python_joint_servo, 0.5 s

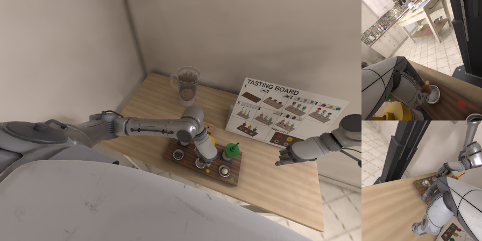R joints 72 79 -101 116 127 -49 -96, 425 -330 133, 0 0 -100, -50 87 0, 40, tips 12 12 134, 16 90 136, 7 47 80, -11 44 71. L joints 27 31 -62 128 62 -77 -37, 328 -3 81, 0 0 -100, 49 87 0, 10, tips 15 -32 134, 17 -66 136, 7 -49 68, -11 -46 60. Torso joints 922. Base. Head 21 58. Camera 119 22 726, 49 19 -85, 35 -94 0
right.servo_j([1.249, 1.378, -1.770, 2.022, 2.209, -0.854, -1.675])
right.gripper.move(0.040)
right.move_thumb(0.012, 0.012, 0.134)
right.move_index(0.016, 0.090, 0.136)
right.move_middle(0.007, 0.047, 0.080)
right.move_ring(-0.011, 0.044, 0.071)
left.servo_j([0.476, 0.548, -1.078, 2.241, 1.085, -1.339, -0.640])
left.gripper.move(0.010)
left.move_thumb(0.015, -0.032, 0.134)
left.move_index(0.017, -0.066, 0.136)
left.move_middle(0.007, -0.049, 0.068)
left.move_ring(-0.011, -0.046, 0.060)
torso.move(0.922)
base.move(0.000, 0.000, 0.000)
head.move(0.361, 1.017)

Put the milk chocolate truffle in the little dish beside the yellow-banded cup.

right.move_middle(0.007, 0.047, 0.079)
left.servo_j([0.474, 0.553, -1.077, 2.242, 1.086, -1.338, -0.643])
left.gripper.move(0.000)
left.move_thumb(0.016, -0.044, 0.131)
left.move_index(0.019, -0.056, 0.132)
head.move(0.359, 1.015)
